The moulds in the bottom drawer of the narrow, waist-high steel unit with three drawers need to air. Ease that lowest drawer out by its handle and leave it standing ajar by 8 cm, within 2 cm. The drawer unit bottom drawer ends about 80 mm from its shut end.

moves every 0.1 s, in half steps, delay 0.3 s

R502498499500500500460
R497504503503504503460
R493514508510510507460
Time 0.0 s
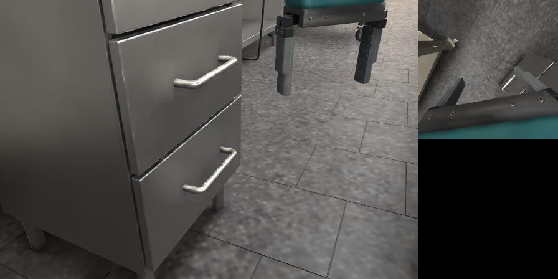C528 R539542362500600500405500470110

R485530516518518511460
R479542521523524518500
R475550527528528523500
R473554528529530526500
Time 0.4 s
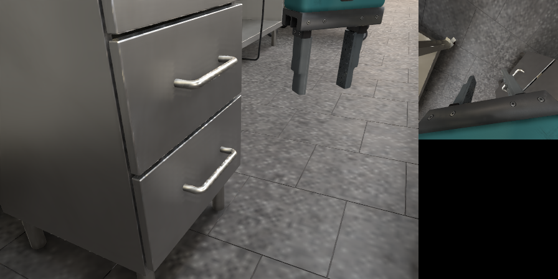C528 R538543362498600503404499473048

R474554529528530529500
R471554528527530530500
R472554530523530531500
R469554529524530533500
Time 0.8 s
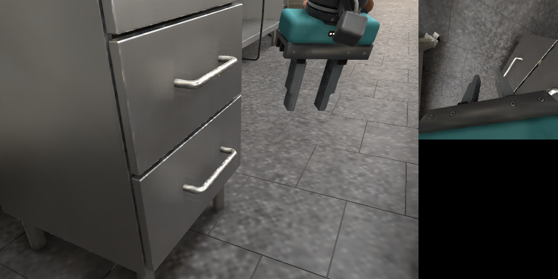C528 R534552367488597519401490488036

R472554530520528535500
R469554529521528537500
R467552530517526538500
R467552528516526541500
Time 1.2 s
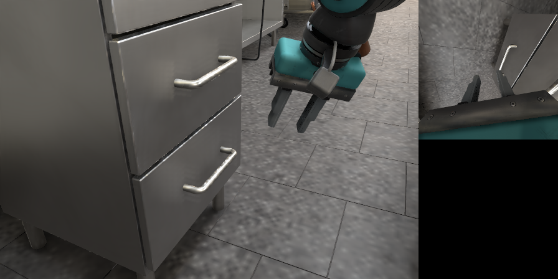C528 R529562372476590535404473503036

R467552530514524542500
R467554530514522542500
R466554533513520543500
R465554535513520544500
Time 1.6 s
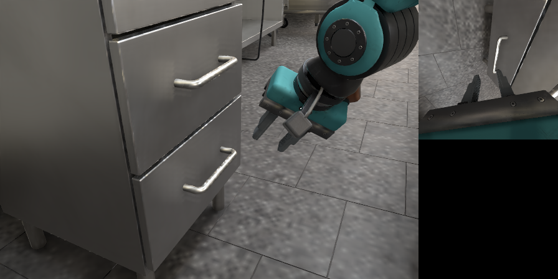C528 R524571377463579549413452513036

R464552536512518545500
R461552540510518546500
R457554541510514546500
R453556547509512544500
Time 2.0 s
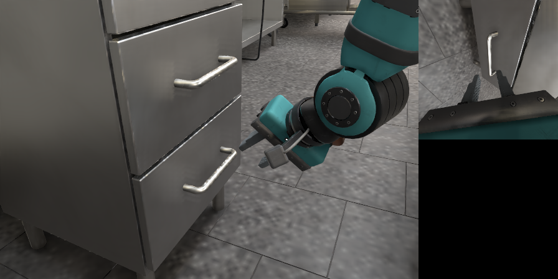C528 R518581383452565559430431519036

R453552547508510538500
R456542548507508530500
R462532541505504520500
R468522536503502512500
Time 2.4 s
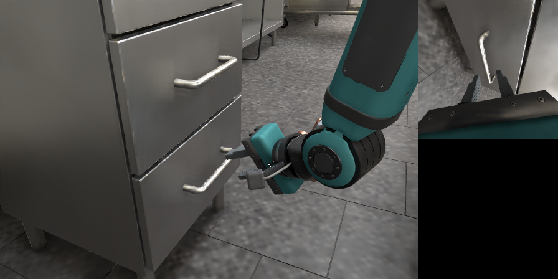C528 R510590390443548566451415520036

R474516529
R481510522
R487506515
hold
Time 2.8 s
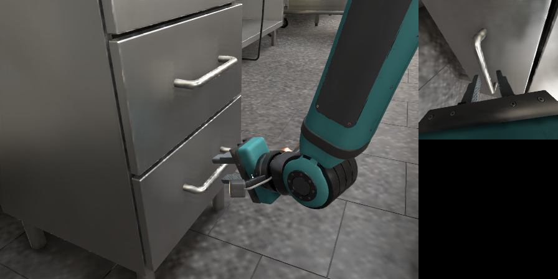C528 R504597397440540569462409519036

hold
hold
hold
hold
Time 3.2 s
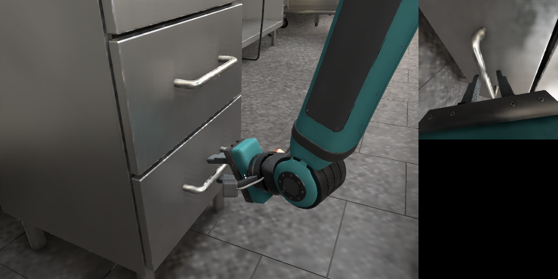C528 R502598400439539569462409519036

hold
R502494499
R502492499
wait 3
R501502502500500500464
R500506504
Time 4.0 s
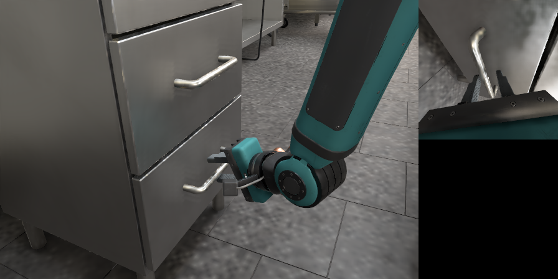C528 R502598400440540569462409519036

R500506504
R498498505
hold
R498498505
R505498502
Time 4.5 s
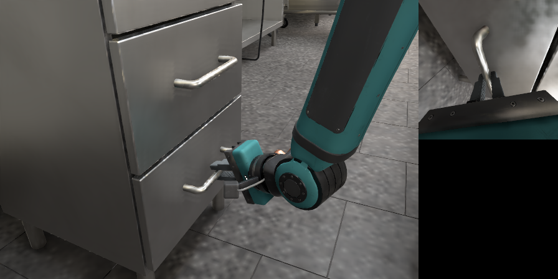C528 R502599400440540569462409519014

R515498495
R532498488
R549498478
R563498469
R570498466
R564498471
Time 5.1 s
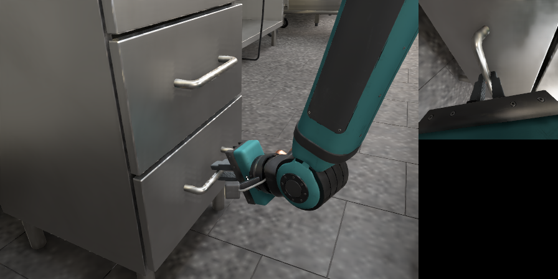C528 R503599399439540569462409519014

R556498477
R545498482
R535498486
hold
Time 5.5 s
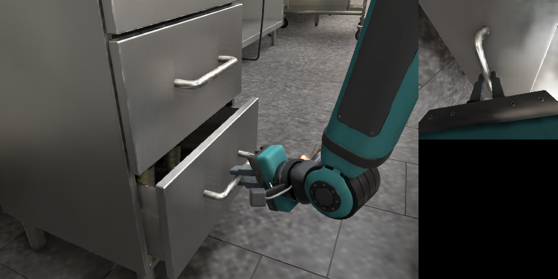C528 R513599394439539569463409519014

R513498499
hold
hold
R505498502500502500534
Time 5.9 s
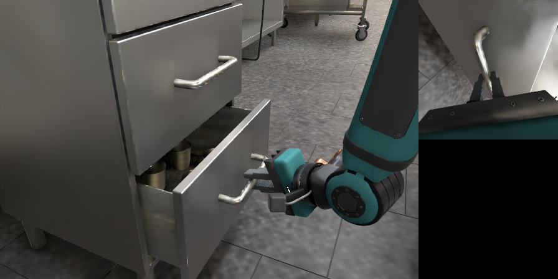C528 R519599391439539569463409519014

hold
hold
hold
R499498498
hold
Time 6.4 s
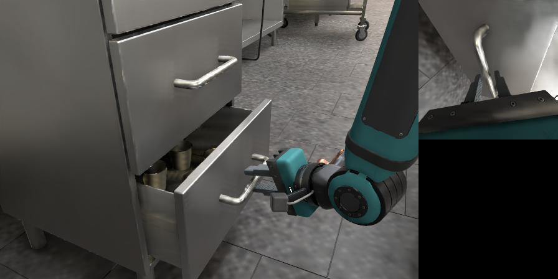C528 R520599391440539569463409519039

R508490490
R524476470
R536454449
R541430431
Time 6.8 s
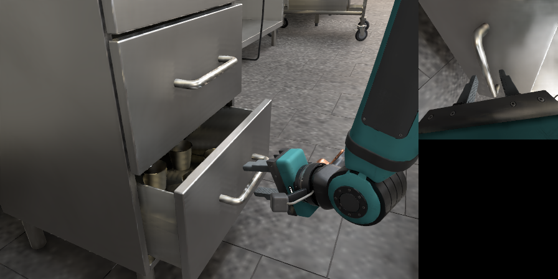C528 R520599391440540569463409519048

R534416430
R522414437
R511432456
R505458476
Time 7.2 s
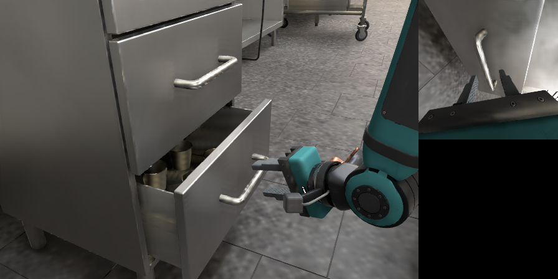C528 R525592383440540569463409519048

hold
hold
hold
hold
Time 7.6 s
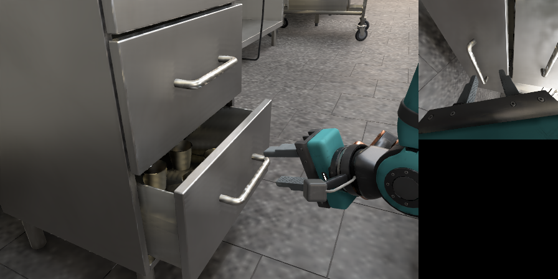C528 R527582376440540569463409519048

hold
hold
hold
hold
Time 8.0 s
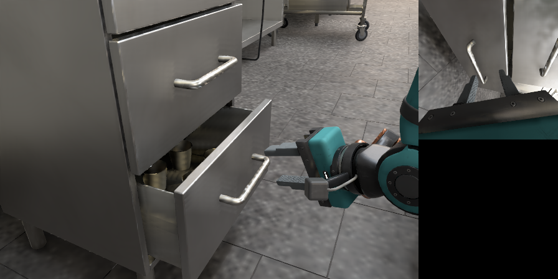C528 R527581375440540569463409519048

hold
hold
hold
hold
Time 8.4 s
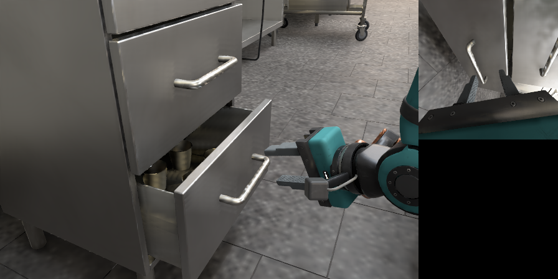C528 R527581376440540569463409519048

done
